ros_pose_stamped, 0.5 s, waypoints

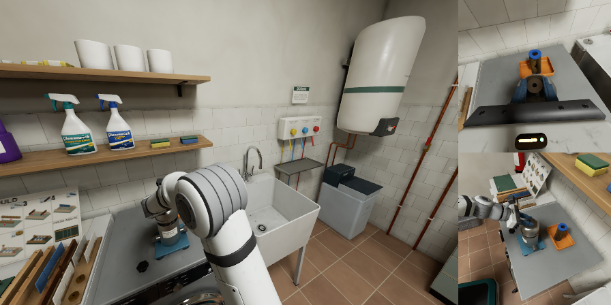R 683 275 245, 82 2 -57, 3 -100 0, 32. Camera 14 127 721, 91 -23 -33, -25 -97 0
pose: {position: {x: 0.6828, y: 0.2755, z: 0.2453}, orientation: {x: -0.886, y: -0.016, z: -0.463, w: 0.006}}
gripper: {position: 0.0316}

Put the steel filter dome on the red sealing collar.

pose: {position: {x: 0.6826, y: 0.2750, z: 0.2147}, orientation: {x: -0.886, y: -0.016, z: -0.463, w: 0.006}}
gripper: {position: 0.0001}
